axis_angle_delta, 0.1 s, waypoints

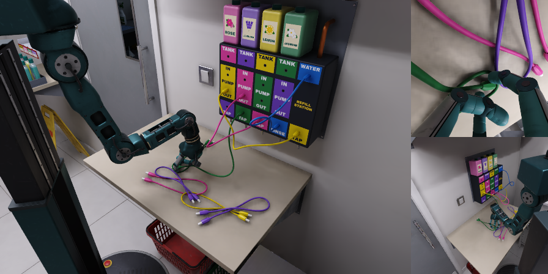R 374 142 915, -39 14 -91, -85 32 42, 35, tips 0 29 106, 21 12 152, -21 12 152. Base. Camera 338 -815 1713, 12 82 -56, 99 -16 -2

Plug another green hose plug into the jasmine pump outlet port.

position: 0.0 0.0 -0.1; rotation: 0.02 -0.43 -0.90 0.4; gripper: 0.9; thumb: 0.0 0.0 -0.2; index: -2.2 -1.3 -1.1; middle: 2.2 -1.3 -1.1
base: 0.0 0.0 0.0
